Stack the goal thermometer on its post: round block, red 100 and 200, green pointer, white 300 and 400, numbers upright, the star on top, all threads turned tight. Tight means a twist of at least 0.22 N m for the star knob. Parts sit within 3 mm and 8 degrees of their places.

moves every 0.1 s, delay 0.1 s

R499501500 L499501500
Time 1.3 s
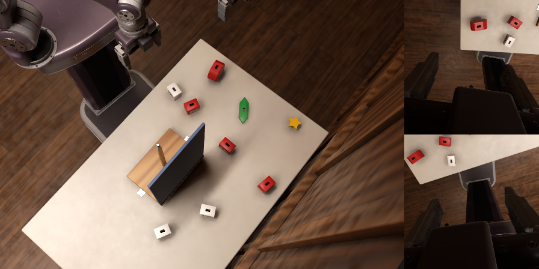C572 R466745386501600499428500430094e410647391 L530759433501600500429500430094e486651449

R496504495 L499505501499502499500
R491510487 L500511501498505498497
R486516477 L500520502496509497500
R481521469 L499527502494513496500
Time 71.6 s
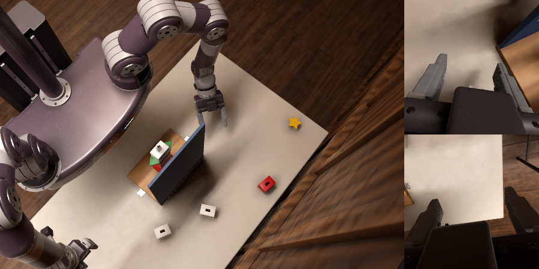C572 R422806253500600500441500419094e413685275 L519849369520571433404500472071e511740410

R509508502500483500500
R510509502500481500500
R511509502500480500500
R511509502500480499500
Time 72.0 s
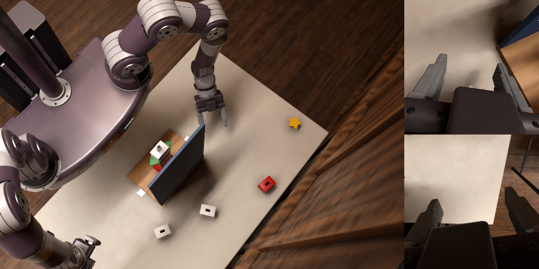C572 R426809254500600500463500407094e417687274 L519849369520571433404500472071e511740410

R511509502500480499497
R510509502500481499500
R511509503500481499500
R511509503500481499500
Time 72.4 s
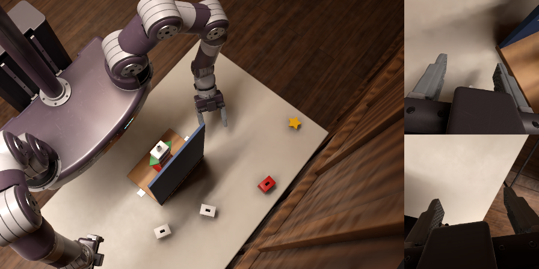C572 R431813255501600500491500400091e420690272 L519849369520571433404500472071e511740410

R512509502500480499500
R512510502500480499500
R512510502500481499500
R511510503501481499500
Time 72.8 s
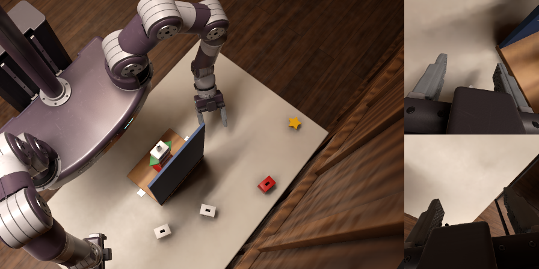C572 R436817256501600501520500402091e425694272 L519849369520571433404500472071e511740410

R512510503501481498500
R512510503501481498500
R513510503500480498497
R513510503501480498500
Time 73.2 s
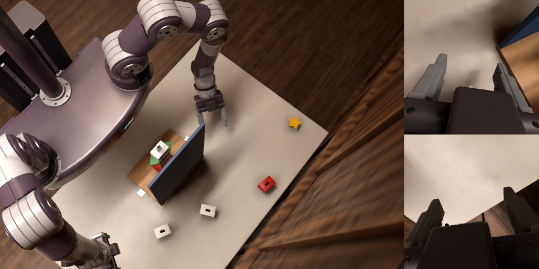C572 R441820258502600502546501411091e428698272 L519849369520571433404500472071e511740410

R513511504501481498500
R513511504502481497500
R513511504502481497500
R514511503502481497500
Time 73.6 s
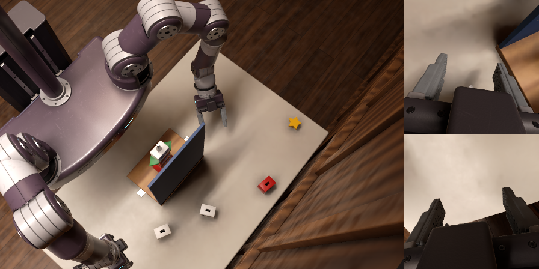C572 R447825259504600506569501428088e431703272 L519849369520571433404500472071e511740410

R514512504502481497497
R514512505503481498500
R514512505503481498500
R515513504503481497500
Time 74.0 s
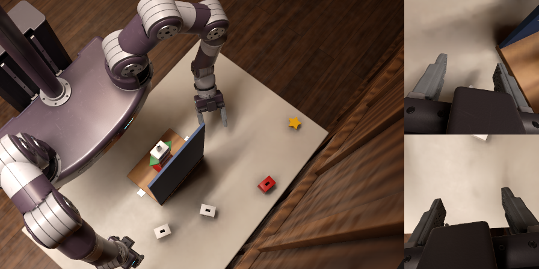C572 R452829261505599510585501447085e433707272 L519849369520571433404500472071e511740410

R515513505504481497500
R514513506505481498500
R515514505505481498497
R516515506506482498497
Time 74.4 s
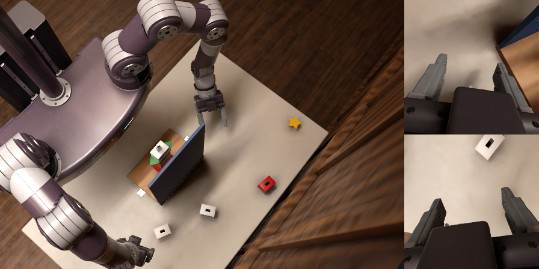C572 R459835263503598518597501476085e439716271 L519849369520571433404500472071e511740410

R516515506506482498500
R516515506506482498500
R516515507507482499500
R516516508508482500500
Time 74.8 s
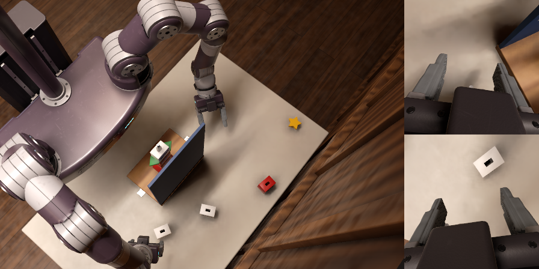C572 R466841266498596527600501503082e445725270 L519849369520571433404500472071e511740410

R517517507509483500497
R517517507509484501500
R516517508509485501500
R513514507508487501500
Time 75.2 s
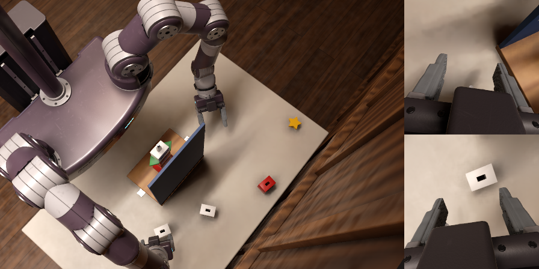C572 R473847269488592538596501528079e452738270 L520849369520571433404500472071e511740410

R509511505506490501500e512520498
R506508503504494501500e511511498
R504505502502497500500
R502502501501499500500
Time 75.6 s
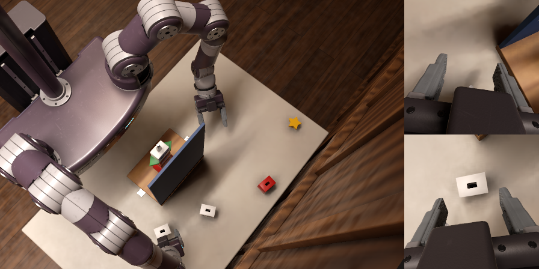C572 R477851271481588543592501540079e456745270 L520849369520571433404500472071e511740410

R500501500
hold
hold
R497510505
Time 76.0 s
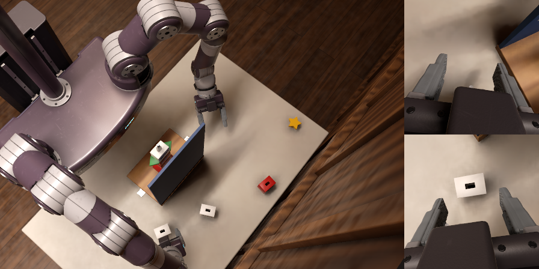C572 R477852271480588543591500541079e456745270 L519849369520571433404500472071e511740410

R494519510
R492526514
R492527515500500500494
R493523513
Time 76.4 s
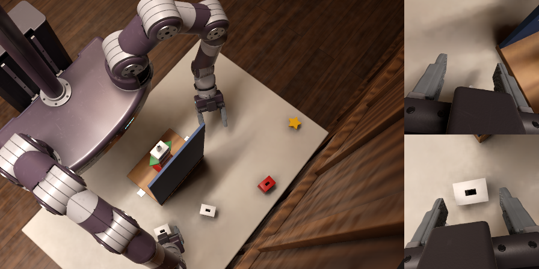C572 R475859276480588543591501541077e457752271 L520849369520571433404500472071e511740410

R495518509500500499496
R496513506
R497509504
R498505503
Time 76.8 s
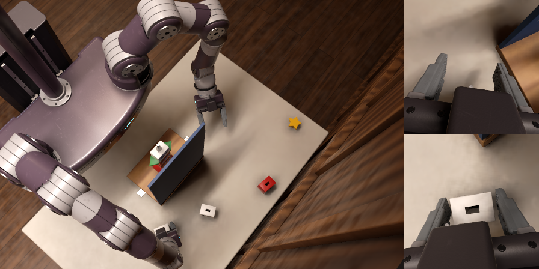C572 R473866279481588544591500541069e457756272 L520849369520571433404500472071e511740410

hold
hold
R499501500499500500493
hold
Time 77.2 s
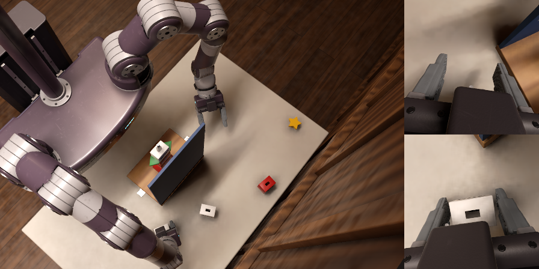C572 R473867280481588543591500541069e457756273 L520849369520571433404500472071e511740410

hold
R500501500500500500493
hold
R499501500500500500493
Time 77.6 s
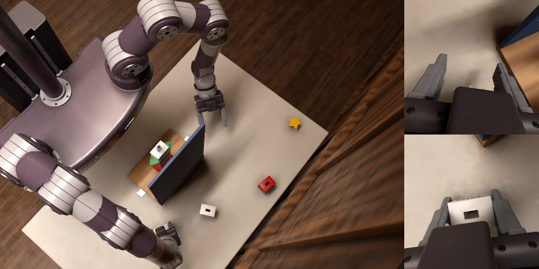C572 R473867280481588543591500541056e457756273 L520849369520571433404500472071e511740410

hold
R499501500500500500493
hold
hold
R500490500
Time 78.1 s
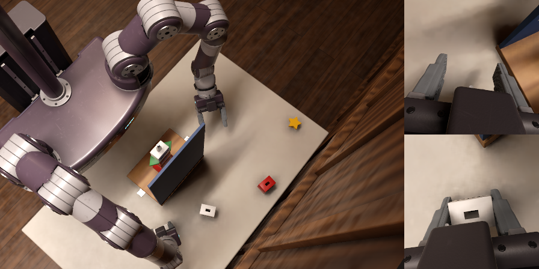C572 R473867280481588543591500541056e457756273 L520849369520571433404500472071e511740410

R500477500
R499463501
R495456503
R489452508
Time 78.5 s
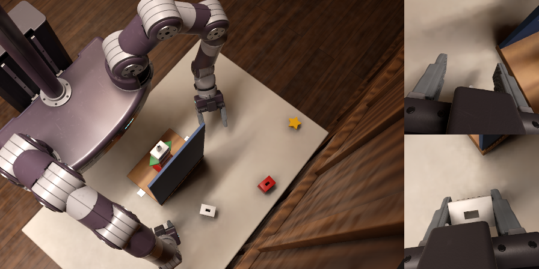C572 R472853280481589542591500541056e456742273 L520849369520571433404500472071e511740410

R482453515501500501500
R475458521
R469463525
R466468527
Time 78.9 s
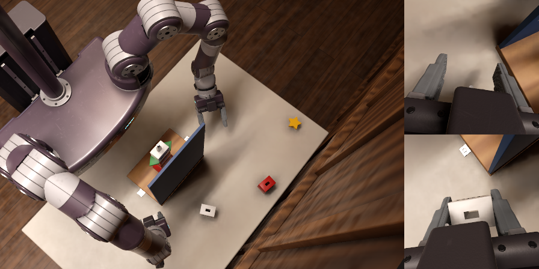C572 R463835288481589542592500540056e451721278 L520849369520571432404500472071e511740410

R465469528
R466471528
R468473527
R474478522
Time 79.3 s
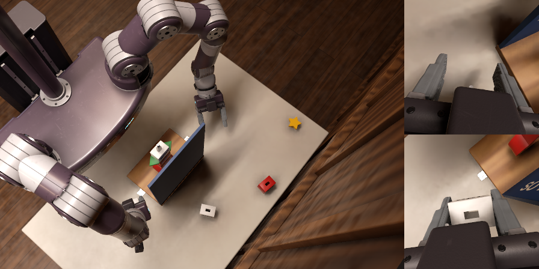C572 R449823299481589542591500540056e443707284 L519849369520571433404500472071e511740410

R481484516
R487490510
R492494506
R496498503
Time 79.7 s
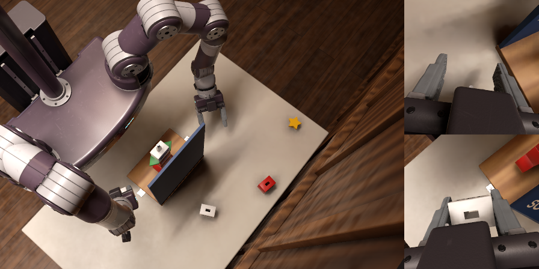C572 R443818304481588543591500541056e439701288 L519849369520571433404500472071e511740410

R498500501
hold
hold
B498503497
B492510487
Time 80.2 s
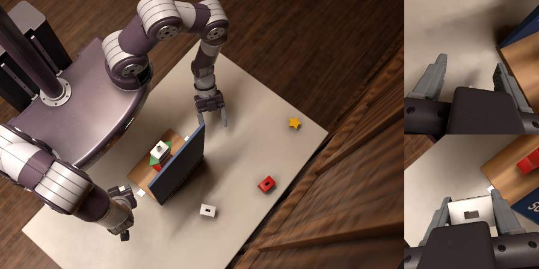C572 R443818304481588543591500541056e438701288 L519849369520571433404500472071e511740410

B484521474
B476532460
B470542449
B466548441
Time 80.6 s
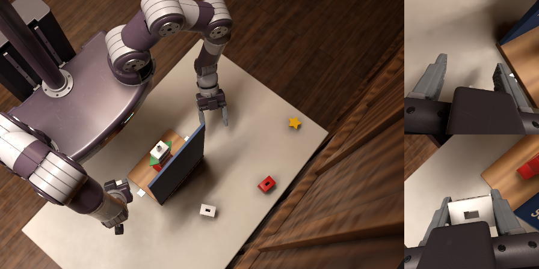C572 R438818314484588545595500532056e431701301 L520849371514571431402500480071e516740415

B465552437
B464553436
B466550440
B469544446
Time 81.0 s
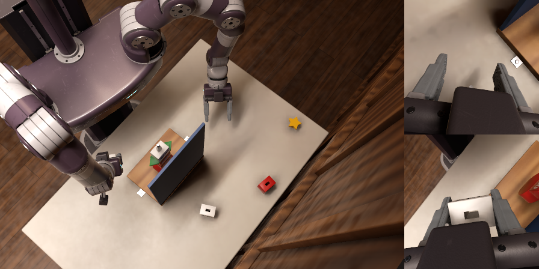C572 R432818336493588547599500515056e423701325 L524849378501571430400500498071e527740421

B474536455
B481526467
B489515481
hold
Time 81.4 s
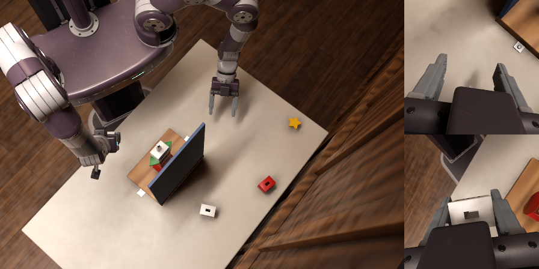C572 R431817351498588547600500504056e421701337 L526849382493571430400500509071e533740423

hold
hold
hold
hold
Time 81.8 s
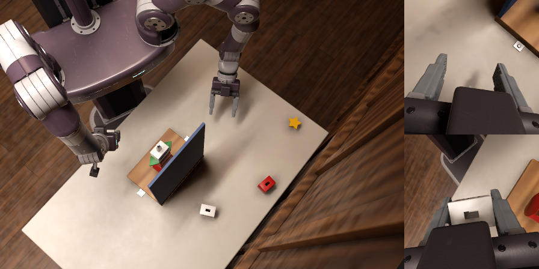C572 R431818351499588547600500503056e421701338 L526849382493571430401500510071e534740423

hold
hold
R503498499500504500500
R507494498499509500500
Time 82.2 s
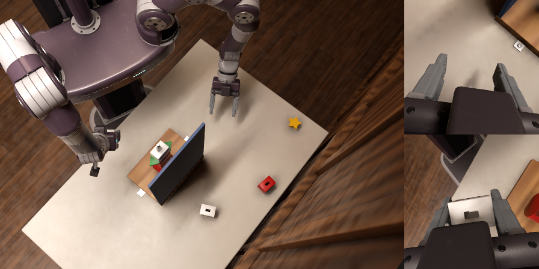C572 R431817351499588547600500502056e421700338 L527849382493571430401500510071e534740423

R511490497498514500500
R514488496498517500500
R516487495498518500500
R516486494498519501500
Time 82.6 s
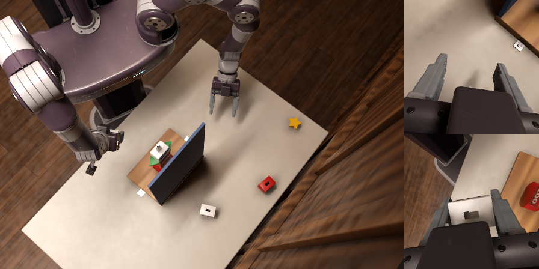C572 R436813350508589544598500481056e418696342 L527849382493571430401500510071e534740423

R515487495498520501500
R515487495499519501500
R515487495499519500500
R515487494499519500500
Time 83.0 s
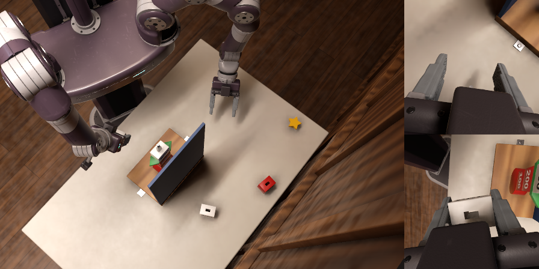C572 R443807348518591538589501455056e416690347 L527849382493571430401500510071e534740423

R514488495499519501500
R515488495499519501500
R514489495499519501500
R514489495499519501500
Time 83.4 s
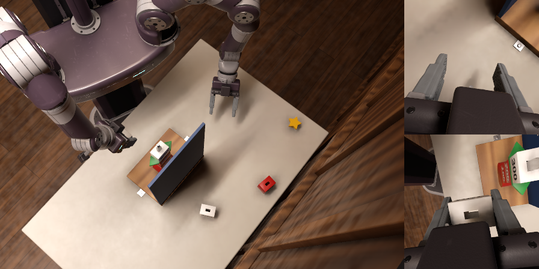C572 R449801346527592530573501431056e414686351 L527849382493571430401500510071e534740423

R514489494499520501500
R513490494500520501500
R513490495500519500500
R512491495500519500500
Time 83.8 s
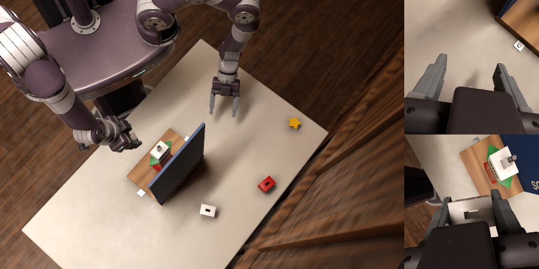C572 R455797344533592520550501413056e413683356 L527849382493571430401500510071e534740423

R512491495500519500500
R512492495500519500500
R512492495500519499500
R512493495500519499500
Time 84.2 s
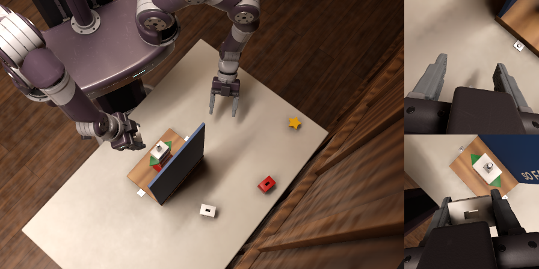C572 R461793342537592510524501403056e413680359 L527849382493571430401500510071e534740423

R511494494500519499500
R510495495500519499500
R510495495499519498500
R510496495499519498500
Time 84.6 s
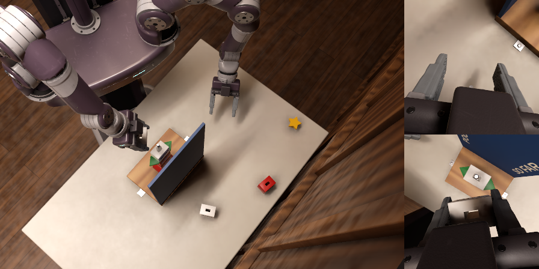C572 R466790340540592499496501400056e413679362 L527849382493571430401500510071e534740423

R509497495499519498500
R509497495500519498500
R509497495499519498500
R509498495499519498500
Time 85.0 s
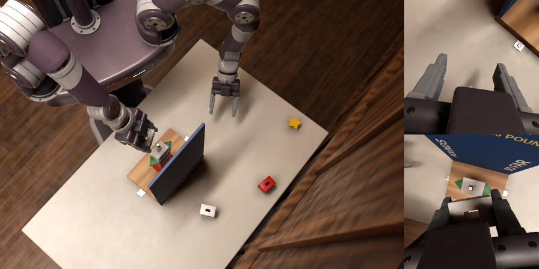C572 R470788338540591487469501405056e415678364 L527849382493571430401500510071e534740423

R508500496499519498500
R507502496499518498500
R506505496499514498500
R504508497499510499500
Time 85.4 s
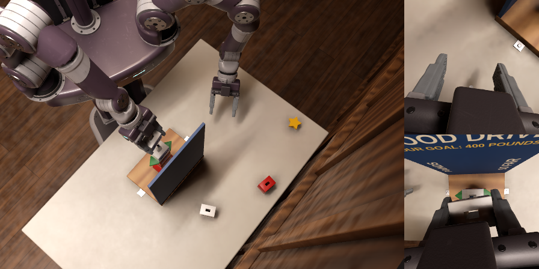C572 R474788336538589475445500417056e418680366 L527849382493571430401500510071e534740423

R502509499499506499500
R500510500
hold
R499503500500500500500
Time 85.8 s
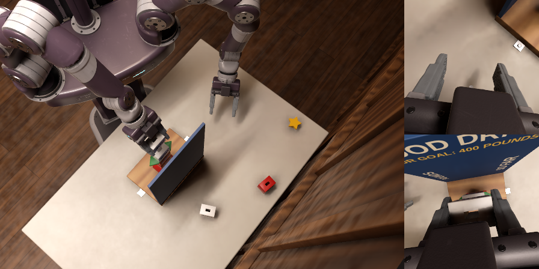C572 R475791335537588472439500421056e419683366 L527849382493571430401500510071e534740423

hold
hold
R501504501498501498500
R503508501497501497500
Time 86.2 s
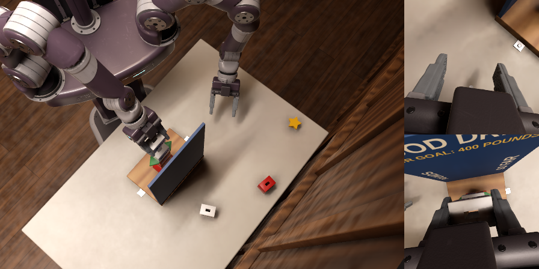C572 R475791335537588471438500421056e418684367 L527849382493571430401500510071e534740423

R502510501497501497500
R500509500
R499508500
R499507500
